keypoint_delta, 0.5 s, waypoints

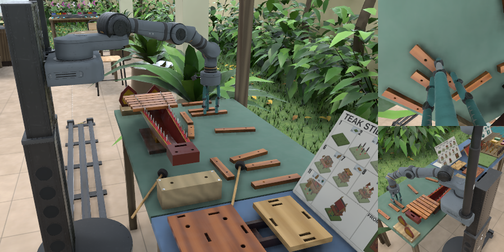R 106 584 1657, 0 100 -1, 27 -1 -96, 56. Base. Camera 614, 0 38 93, 100 0 0

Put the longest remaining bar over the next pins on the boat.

R501508499507499477493501527 B500500500
